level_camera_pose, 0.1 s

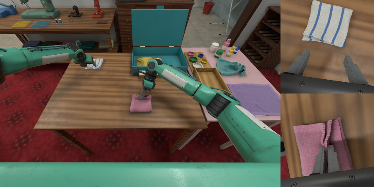R 10 600 443, -34 85 -41, -1 43 90, 5. L -368 559 702, -1 86 51, 100 0 1, 71. Base. Head 0 52. Camera 634, 0 79 62, 100 0 0
R503650361466585459499543590005 L408640425499586551600500501071 B500500500 E500500

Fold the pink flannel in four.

R502650361466585460499543590000 L408640426
